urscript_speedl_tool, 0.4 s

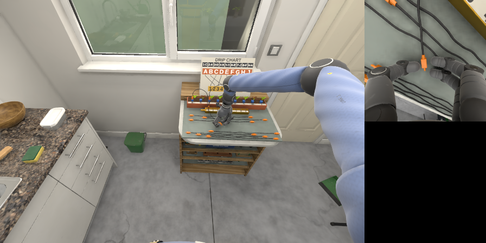R 284 857 770, -1 100 0, 87 1 49, 21, tips 0 -22 158, 15 21 160, -15 21 160. Base. Camera 1712, 0 73 68, 100 0 0

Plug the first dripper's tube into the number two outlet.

speedl(in_tool([0.053, -0.008, 0.000, 0.00, 0.00, 0.00]), a=5)
rq_move(221)
set_thumb([0.000, 0.000, 0.000])
set_index([0.000, 0.000, 0.000])
set_middle([0.000, 0.000, 0.000])
set_base([0.000, 0.000, 0.000])
